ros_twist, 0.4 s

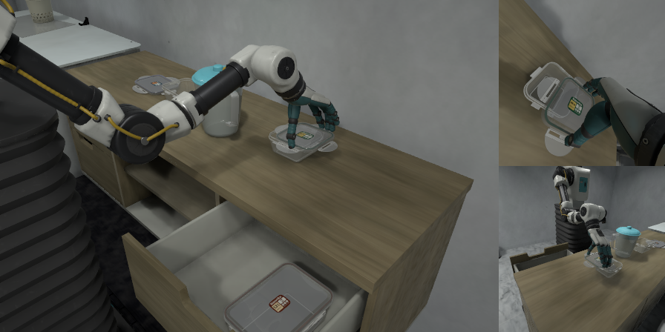R 623 -346 912, 2 -19 -98, 100 2 1, 96, tips 15 -15 121, 21 110 122, 4 110 123, -12 106 122, -28 104 102. Camera -76 -858 1379, 59 60 -54, 71 -70 0

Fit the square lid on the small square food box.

twist: {linear: {x: 0.048, y: 0.099, z: -0.007}, angular: {x: 0.00, y: 0.01, z: 0.02}}
gripper: {position: 0.095}
thumb: {thumb_x: 0.000, thumb_y: 0.000, thumb_z: 0.000}
index: {index_x: 0.000, index_y: 0.000, index_z: 0.000}
middle: {middle_x: 0.000, middle_y: 0.000, middle_z: 0.000}
ring: {ring_x: 0.000, ring_y: 0.000, ring_z: 0.000}
little: {little_x: 0.000, little_y: 0.000, little_z: 0.000}
